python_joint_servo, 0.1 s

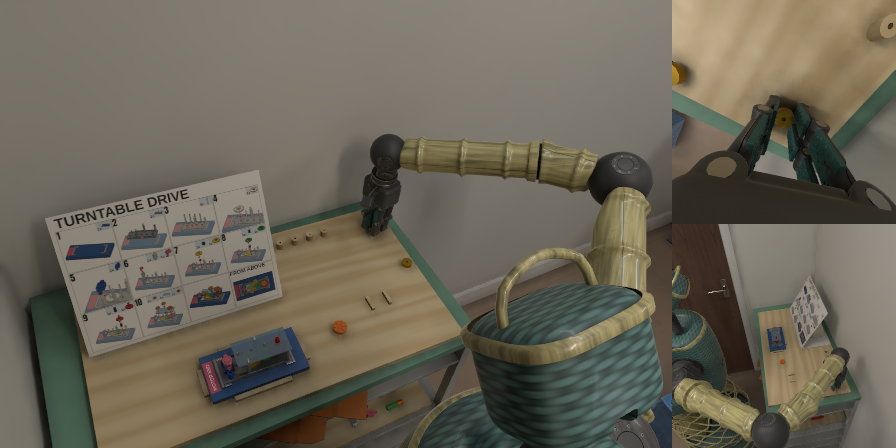R joints 112 40 63 97 -74 -76 -58, 788 -190 42, 0 1 -100, 95 31 0, 22. Torso joints 483. Camera -80 359 1059, 63 -32 -71, -37 -92 8
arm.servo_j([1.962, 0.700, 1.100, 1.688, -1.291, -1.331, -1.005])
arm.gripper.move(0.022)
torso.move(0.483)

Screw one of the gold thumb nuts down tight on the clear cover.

arm.servo_j([1.987, 0.699, 1.102, 1.692, -1.272, -1.347, -1.004])
arm.gripper.move(0.012)
